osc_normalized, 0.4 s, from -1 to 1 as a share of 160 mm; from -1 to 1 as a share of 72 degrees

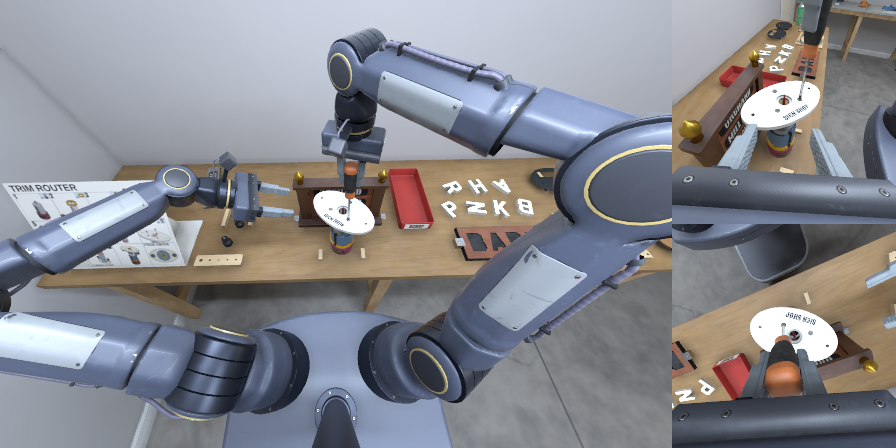R 401 -56 368, 0 0 -100, 32 95 -1, 29. L 406 102 290, 16 -87 -47, -98 -18 -1, 60. Base. Head -3 56. Camera 42 -3 728, 55 -3 -83, -6 -100 0

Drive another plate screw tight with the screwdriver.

[0.003, -0.014, -0.001, 0.004, 0.001, -0.617, 1.00, 0.000, 0.000, 0.000, 0.000, 0.000, 0.000, -0.10, 0.000, 0.000, 0.000, 0.000, 0.000]
